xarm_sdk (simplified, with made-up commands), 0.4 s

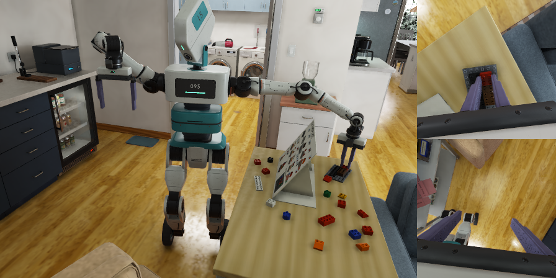R 407 -303 393, 0 0 -100, 0 -100 0, 128. L 147 814 41, -1 0 -100, 56 83 0, 25. Base. Camera 1617 174 812, -91 -6 -41, -8 100 3
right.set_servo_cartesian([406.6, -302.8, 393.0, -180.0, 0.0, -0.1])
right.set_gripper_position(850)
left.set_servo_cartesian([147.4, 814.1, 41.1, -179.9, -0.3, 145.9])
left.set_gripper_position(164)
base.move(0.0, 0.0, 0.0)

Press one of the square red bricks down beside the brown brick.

right.set_servo_cartesian([406.7, -302.6, 393.1, -180.0, 0.0, -0.1])
left.set_servo_cartesian([147.2, 814.2, 20.5, -179.8, -0.3, 145.9])
left.set_gripper_position(0)
